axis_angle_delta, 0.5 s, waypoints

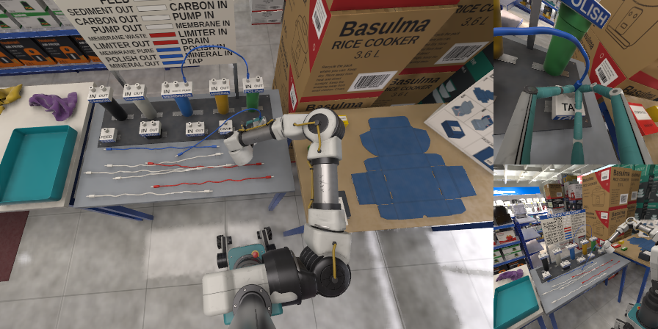R 733 -174 836, 79 -45 -41, -48 -88 3, 4, tips 0 -9 195, 7 7 198, 1 7 195. Base. Camera 157 -11 1734, 36 -6 -93, -16 -99 0

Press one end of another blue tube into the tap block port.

position: 0.3 -0.2 0.4; rotation: -0.02 0.95 -0.32 0.5; gripper: 5.4; thumb: 0.0 3.1 -1.4; index: -4.1 -2.7 -2.7; middle: 3.1 -2.5 -2.2
base: 0.0 0.0 0.0
